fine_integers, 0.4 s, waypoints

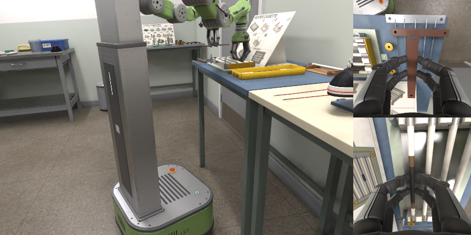R 563 29 859, 1 0 -100, -93 36 -1, 6, tips 18 -11 147, 18 11 146, -18 11 147, -18 -11 147. L 594 301 925, 1 0 -100, 36 93 0, 16, tips 18 16 146, 18 -16 146, -18 -16 146, -18 16 146. Base. Camera -446 -997 1055, 46 81 -35, 86 -51 -6
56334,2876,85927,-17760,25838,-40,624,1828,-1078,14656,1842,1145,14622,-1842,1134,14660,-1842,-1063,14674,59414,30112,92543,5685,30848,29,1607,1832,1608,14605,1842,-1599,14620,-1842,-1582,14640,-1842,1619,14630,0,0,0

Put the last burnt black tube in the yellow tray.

56378,2797,86119,-17756,25839,-37,0,1828,77,14085,1842,-399,13867,-1842,-603,13856,-1842,689,13787,59399,30109,92576,5684,30847,50,142,1832,-84,13851,1842,718,13608,-1842,920,13506,-1842,-866,13482,0,2,1
